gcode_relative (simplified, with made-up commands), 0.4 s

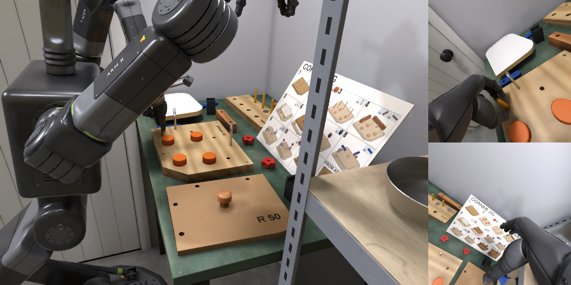R 492 -78 433, 0 0 -100, 100 0 0, 96, tips 15 -12 123, 21 106 124, 4 106 125, -13 107 122, -28 104 102. L 275 163 73, 8 6 -99, 1 -100 -6, 28, tips 15 -25 124, 25 -69 126, 6 -67 125, -10 -40 63, -21 -39 58. Base. Camera 159 -761 492, 27 84 -47, 95 -30 1

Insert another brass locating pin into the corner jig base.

T1 G91 G1 X0.4 Y-0.2 Z-0.2
T2 G91 G1 X2.1 Y0.9 Z27.9 A0.1 B0.0 C-0.5 S37.8
T2 M100 (middle) 0.3 -2.9 0.3
T2 M100 (ring) 0.0 -0.1 1.1
T2 M100 (little) -0.4 0.2 0.9
